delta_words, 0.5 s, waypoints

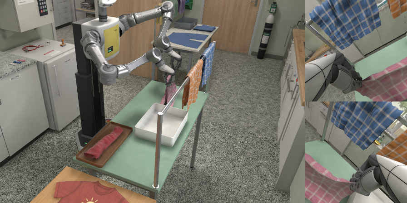R 142 819 1619, 0 100 0, 97 0 -22, 0, tips 16 38 135, 25 52 135, 8 55 137, -12 51 132. L 204 818 1862, 0 100 0, -98 0 22, 0, tips 17 -41 135, 24 -53 135, 6 -53 135, -12 -51 131. Base. Camera 1847, 2 51 86, 100 -4 0

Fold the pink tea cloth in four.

R left 15 up 43 near 10 ccw 9t504532486i495486493m498489494r500500500 L left 60 up 43 near 2 ccw 9t504470486i496517492m500506497r500499500 B500500500
